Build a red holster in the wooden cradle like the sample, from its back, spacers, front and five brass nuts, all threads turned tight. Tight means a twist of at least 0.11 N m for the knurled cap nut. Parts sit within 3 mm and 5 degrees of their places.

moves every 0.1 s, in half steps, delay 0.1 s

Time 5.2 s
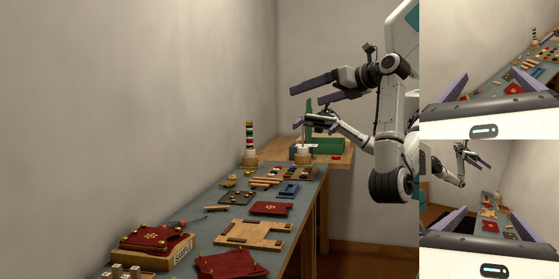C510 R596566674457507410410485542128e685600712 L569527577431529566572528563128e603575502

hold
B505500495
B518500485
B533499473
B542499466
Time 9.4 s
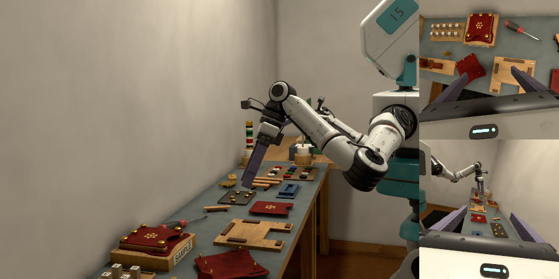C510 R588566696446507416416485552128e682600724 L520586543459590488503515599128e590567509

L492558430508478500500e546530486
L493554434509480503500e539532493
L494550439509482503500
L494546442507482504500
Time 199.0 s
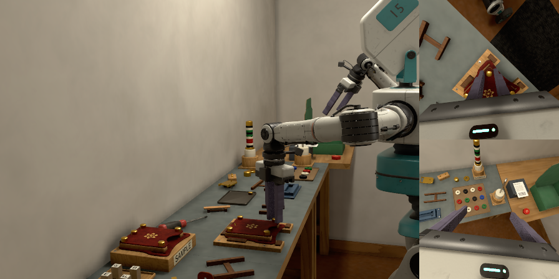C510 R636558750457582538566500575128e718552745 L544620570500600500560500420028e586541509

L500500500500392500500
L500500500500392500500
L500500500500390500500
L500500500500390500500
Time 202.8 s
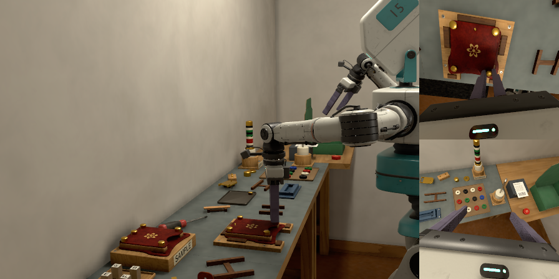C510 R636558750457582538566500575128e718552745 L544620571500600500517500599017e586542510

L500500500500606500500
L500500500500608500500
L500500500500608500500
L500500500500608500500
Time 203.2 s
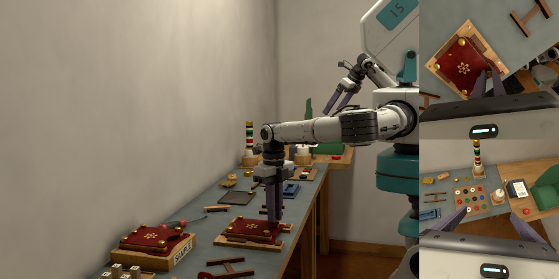C510 R636558750457582538566500575128e718552745 L544620571500600500584500554017e586542510

L500500500500608500500
L500500500500608500500
L500500500500608500500
L500500500500608500500
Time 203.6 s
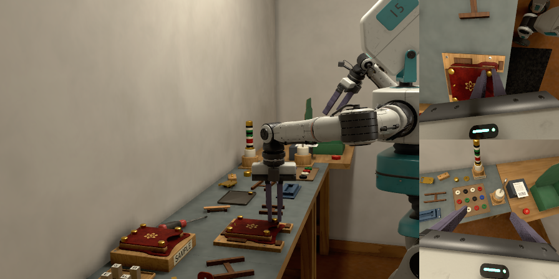C510 R636558750457582538566500575128e718552745 L544620570500600500597500474017e586541510

L500500500500608500500
L500500500500608500500
L500500500500608500500e501504499
L500500500500608500500
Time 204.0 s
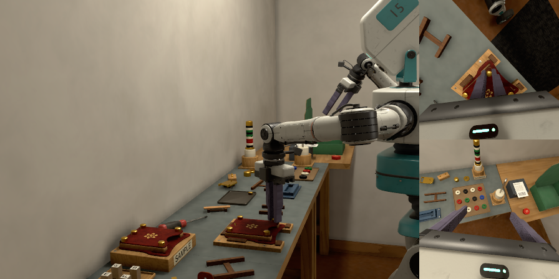C510 R636558750457582538566500575128e718552745 L544620570500600499546500411017e586541510

L500500500500608500500
L500500500500608500500
L500500500500608500500
L500500500500600500500
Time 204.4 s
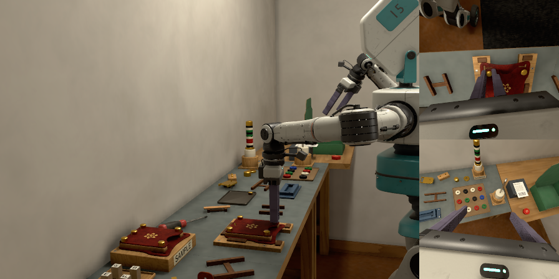C510 R636558750457582538566500575128e717553745 L544620570500600499465499406017e586541510

L500500500500562500500
hold
hold
hold
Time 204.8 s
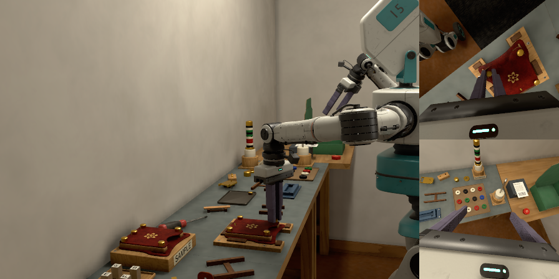C510 R636558750457582538566500575128e718553745 L544620570500600500426500433017e586541510

L500500500500502500510
L500500500500496500500
L500500500500456500500
L500500500500412500500
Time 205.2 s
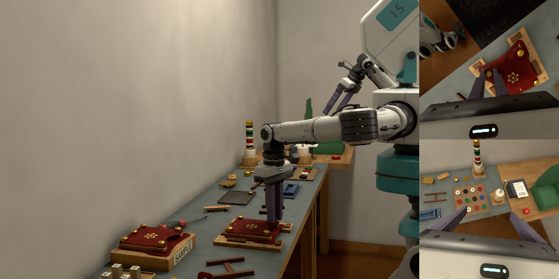C510 R636558750457582538566500575128e718553745 L544620570500600500430500429027e586541510

L500500500500394500500e500508497
L500500500500392500500
L500500500501392501500
L501502499500392500500
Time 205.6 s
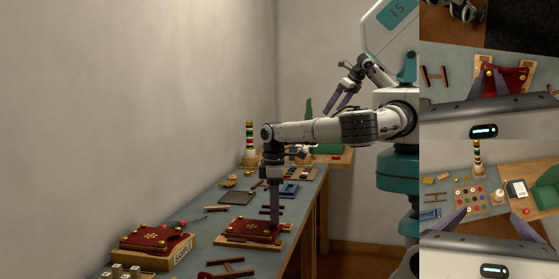C510 R636558750457582538566500575128e718552745 L544620570500600499502499400027e586542510

L500500500500392500500
L499500501501392499500
L500500500501392499500
L500500500500392500500
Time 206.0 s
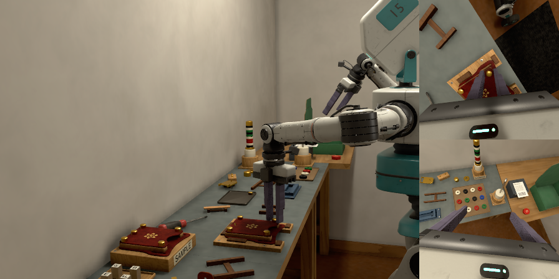C510 R636558750457582538566500575128e718552745 L544620570500600500575500434027e586542510

L500500500499392501500
L500500500500392500500
L500500500501390501500
L500498500500390500500
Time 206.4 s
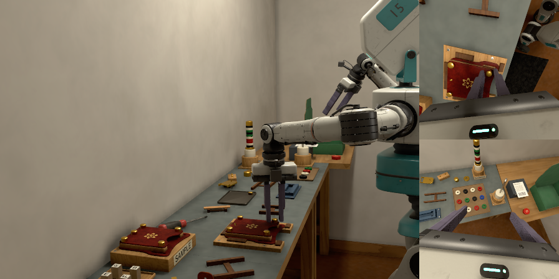C510 R636558750457582538566500575128e718552745 L544620570500600500599500512027e586541510

L500500500500392500500
L500500500500392500500
L500500500500392500500e500504500
L500500500500392500500
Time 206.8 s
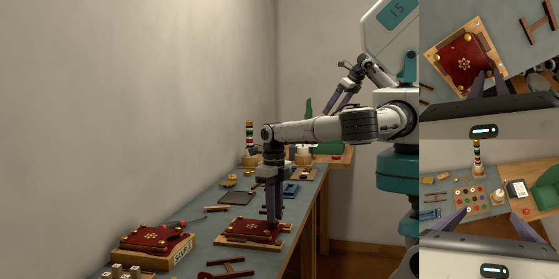C510 R636558750457582538566500575128e718552745 L544620570500600500557500582027e586541510

L500500500500392500500
L500500500500392500500
L500500500500392500500
L500500500500392500500
